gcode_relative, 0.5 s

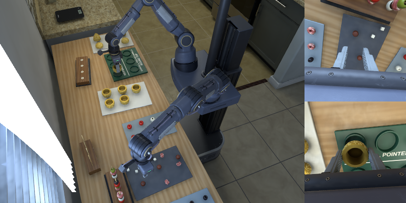R 507 -260 76, 0 0 -100, -1 -100 0, 56. L 599 507 166, 0 0 -100, 19 -98 0, 33. Base. Camera 716 932 1191, -22 -59 -78, -93 36 0

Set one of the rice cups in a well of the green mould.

T1 G91 G1 X1.2 Y0.3 Z-9.2 A0.0 B0.1 C0.5 S54.5
